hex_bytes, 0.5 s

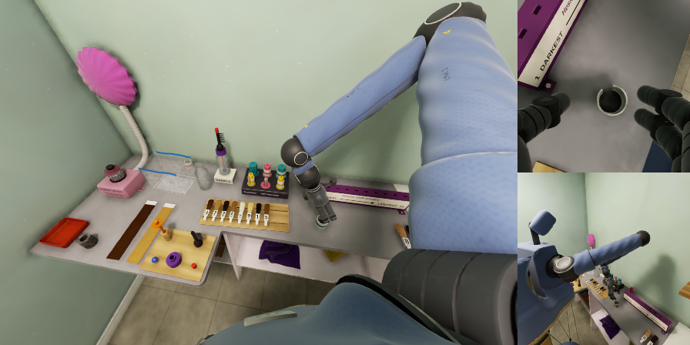R 278 636 431, 46 88 10, 19 1 -98, 77, tips 0 -50 177, 15 48 178, -15 49 178. Head -19 44. Camera 756, 0 70 71, 100 0 0

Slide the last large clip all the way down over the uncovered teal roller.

7A787B98A7B18168977E3800800800800800800800800800800800
